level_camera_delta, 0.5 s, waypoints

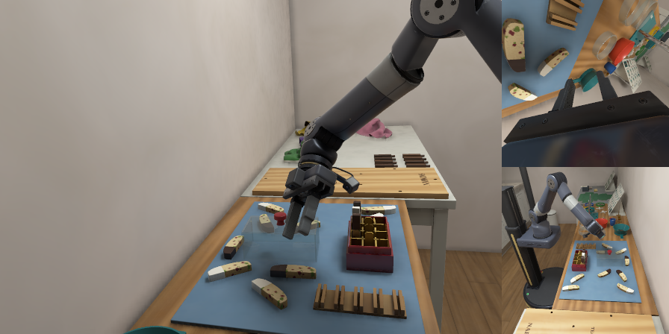R 60 321 674, -37 64 -67, 49 -48 -73, 42. Base. Camera 463, -2 27 96, 100 8 0

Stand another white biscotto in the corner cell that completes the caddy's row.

R462537500544417527500 B500500500
